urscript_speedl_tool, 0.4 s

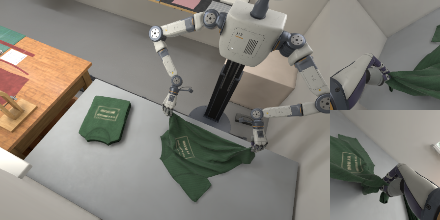R 76 1148 708, -10 96 -27, -33 -28 -90, 1, tips 13 36 125, 21 52 126, 2 53 127, -13 48 122, -27 49 109. L 577 1148 470, 2 96 -29, -7 29 95, 0, tips 16 -37 125, 21 -51 126, 9 -51 126, -13 -47 122, -28 -49 109. Base. Camera 1299, 3 84 54, 100 -4 0

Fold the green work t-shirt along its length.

speedl(in_tool([0.007, -0.094, 0.047, 0.03, 0.01, 0.00]), a=5) # right
rq_move(255) # right
set_thumb([0.000, 0.000, 0.000]) # right
set_index([0.000, 0.000, 0.000]) # right
set_middle([0.000, 0.000, 0.000]) # right
set_ring([0.000, 0.000, 0.000]) # right
set_little([0.000, 0.000, 0.000]) # right
speedl(in_tool([-0.039, 0.086, 0.050, -0.03, 0.00, -0.01]), a=5) # left
rq_move(255) # left
set_thumb([0.000, 0.000, 0.000]) # left
set_index([0.000, 0.000, 0.000]) # left
set_middle([0.000, 0.000, 0.000]) # left
set_ring([0.000, 0.000, 0.000]) # left
set_little([0.000, 0.000, 0.000]) # left
set_base([0.000, 0.000, 0.000])
